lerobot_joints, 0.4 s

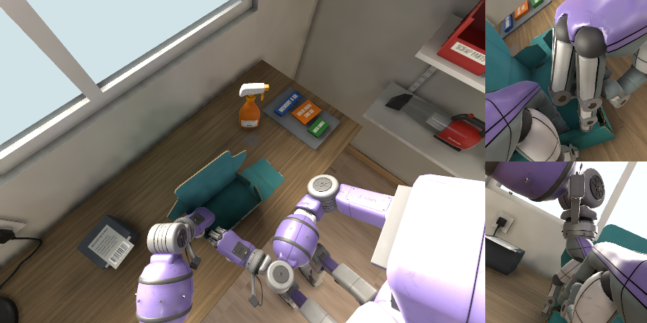R joints 86 -5 -92 107 -25 -92 86, 447 227 875, 62 28 -73, 73 15 67, 0, tips 21 44 80, 17 51 126, 6 43 75, -10 40 66. L joints 91 58 -56 101 90 -80 -40, 496 230 834, -3 21 -98, -22 95 21, 0, tips 15 -33 123, 17 -51 123, 7 -46 62, -10 -43 56. Torso joints 328. Base. Camera 359 191 1577, 30 -27 -92, -64 -77 1
{"right_j1.pos": 86.0, "right_j2.pos": -5.2, "right_j3.pos": -92.3, "right_j4.pos": 106.8, "right_j5.pos": -25.3, "right_j6.pos": -92.4, "right_j7.pos": 85.8, "right_grip.pos": 0, "right_thumb_x.pos": 20.7, "right_thumb_y.pos": 44.0, "right_thumb_z.pos": 80.3, "right_index_x.pos": 17.0, "right_index_y.pos": 51.0, "right_index_z.pos": 125.6, "right_middle_x.pos": 5.9, "right_middle_y.pos": 43.2, "right_middle_z.pos": 74.5, "right_ring_x.pos": -9.8, "right_ring_y.pos": 40.3, "right_ring_z.pos": 66.2, "left_j1.pos": 91.1, "left_j2.pos": 57.6, "left_j3.pos": -55.7, "left_j4.pos": 101.2, "left_j5.pos": 90.0, "left_j6.pos": -79.6, "left_j7.pos": -40.0, "left_grip.pos": 0, "left_thumb_x.pos": 15.1, "left_thumb_y.pos": -33.3, "left_thumb_z.pos": 123.4, "left_index_x.pos": 16.9, "left_index_y.pos": -51.4, "left_index_z.pos": 123.1, "left_middle_x.pos": 6.5, "left_middle_y.pos": -45.5, "left_middle_z.pos": 61.8, "left_ring_x.pos": -10.1, "left_ring_y.pos": -42.8, "left_ring_z.pos": 56.0, "t1.pos": 328.1, "forward.pos": 0.0, "left.pos": 0.0, "turn_left.pos": 0.0}

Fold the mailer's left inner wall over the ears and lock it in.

{"right_j1.pos": 82.5, "right_j2.pos": -5.0, "right_j3.pos": -90.8, "right_j4.pos": 105.2, "right_j5.pos": -27.3, "right_j6.pos": -90.0, "right_j7.pos": 83.7, "right_grip.pos": 0, "right_thumb_x.pos": 21.4, "right_thumb_y.pos": 43.8, "right_thumb_z.pos": 80.4, "right_index_x.pos": 17.8, "right_index_y.pos": 42.0, "right_index_z.pos": 122.4, "right_middle_x.pos": 5.9, "right_middle_y.pos": 43.2, "right_middle_z.pos": 74.4, "right_ring_x.pos": -9.9, "right_ring_y.pos": 40.4, "right_ring_z.pos": 66.4, "left_j1.pos": 90.5, "left_j2.pos": 57.5, "left_j3.pos": -55.9, "left_j4.pos": 100.8, "left_j5.pos": 90.1, "left_j6.pos": -79.1, "left_j7.pos": -40.5, "left_grip.pos": 0, "left_thumb_x.pos": 22.1, "left_thumb_y.pos": -64.4, "left_thumb_z.pos": 109.4, "left_index_x.pos": 20.5, "left_index_y.pos": -31.4, "left_index_z.pos": 112.8, "left_middle_x.pos": 6.5, "left_middle_y.pos": -45.1, "left_middle_z.pos": 63.3, "left_ring_x.pos": -10.1, "left_ring_y.pos": -43.0, "left_ring_z.pos": 56.6, "t1.pos": 327.6, "forward.pos": 0.0, "left.pos": 0.0, "turn_left.pos": 0.0}
